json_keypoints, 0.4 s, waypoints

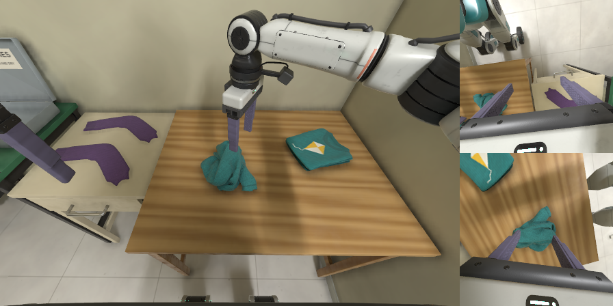R 519 -33 192, 0 0 -100, -88 47 0, 86. L 317 358 292, 0 0 -100, 0 100 0, 128. Base. Head 0 49. Camera 148 0 542, 66 0 -75, 0 -100 0
{"right": {"points": [519.3, -33.1, 311.6, 565.8, -58.2, 191.6, 472.7, -8.1, 191.6]}, "left": {"points": [317.4, 358.1, 412.4, 317.4, 432.1, 292.4, 317.5, 284.1, 292.4]}, "base": [0.0, 0.0, 0.000], "head": [0.001, 0.851]}

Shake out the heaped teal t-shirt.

{"right": {"points": [524.0, -45.1, 273.0, 570.3, -55.1, 153.0, 477.8, -34.9, 153.0]}, "left": {"points": [317.3, 358.1, 412.3, 317.3, 432.1, 292.3, 317.4, 284.1, 292.3]}}
